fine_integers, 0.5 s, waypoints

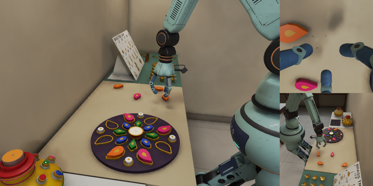R 329 -219 833, 1 1 -100, 50 86 1, 45, tips 0 -31 146, 26 15 146, -26 15 147. Base. Camera 350 611 1209, 10 -90 -43, -99 -12 3
32923,-21920,83254,8159,30265,176,4486,0,-3062,14626,2624,1490,14610,-2646,1515,14667,0,0,0

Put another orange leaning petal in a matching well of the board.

30552,-28550,80342,6935,30565,17,4487,0,-3013,14622,2615,1521,14605,-2615,1501,14669,4,-16,0
